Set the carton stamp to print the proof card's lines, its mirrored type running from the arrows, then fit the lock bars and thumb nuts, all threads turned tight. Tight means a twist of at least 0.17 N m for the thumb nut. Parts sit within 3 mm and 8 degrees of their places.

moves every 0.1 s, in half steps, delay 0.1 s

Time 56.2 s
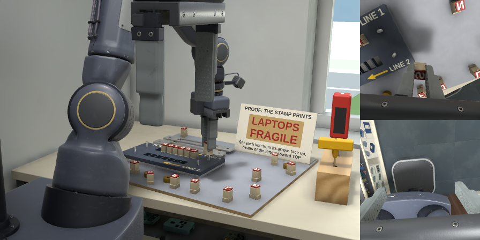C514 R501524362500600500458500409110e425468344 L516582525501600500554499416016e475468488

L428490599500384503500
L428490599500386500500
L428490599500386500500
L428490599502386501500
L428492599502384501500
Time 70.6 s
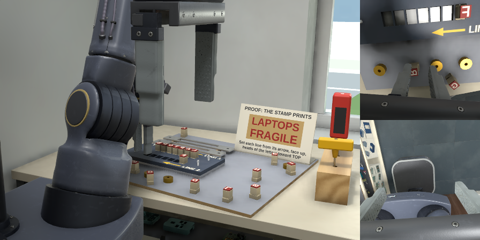C514 R501524362500600500458500409110e425468344 L475590534500600500576500435027e477468487

L487500497500488500500
hold
hold
hold
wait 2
L500500500
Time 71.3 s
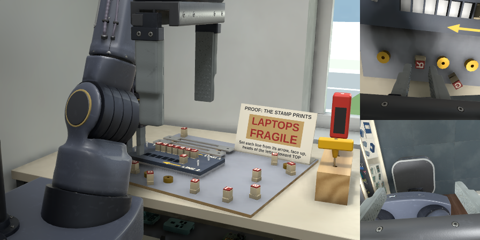C514 R501524362500600500458500409110e425468344 L471590533500600501584500445027e477468487

hold
hold
L498508499
L498518499
L498530499e449506536
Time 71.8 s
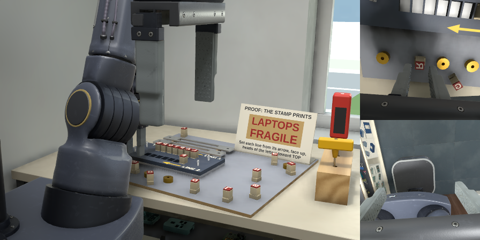C514 R501524362500600500458500409110e425468344 L471592533500600501584500445027e476468488

L497534500e441510542
L497532500e452514538
L500524500500500500480
L501514498
hold
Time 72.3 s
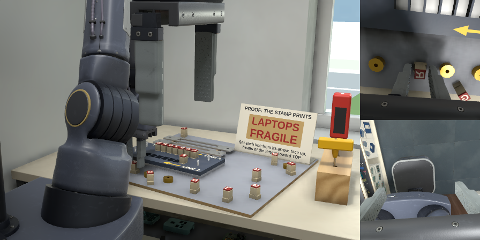C514 R501524362500600500458500409110e425468344 L471599533500600500584500445027e465471497

L498500499
hold
hold
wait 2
L498486499500488500500
L498470499500474500500
